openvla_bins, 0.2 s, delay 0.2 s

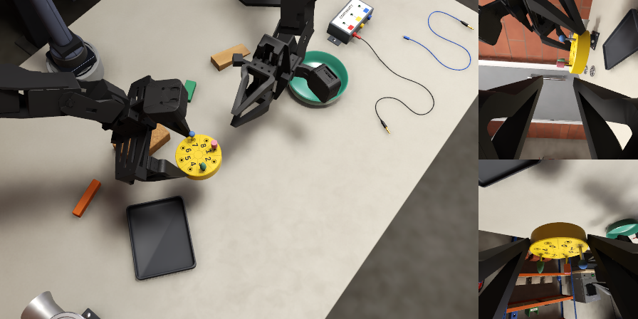R -83 -10 729, 63 35 70, 5 -91 41, 65. L 0 -67 738, -48 78 -39, -5 42 91, 34. Camera 807, 4 -43 -90

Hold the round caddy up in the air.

128 128 128 128 128 128 240 121 132 132 127 133 131 131
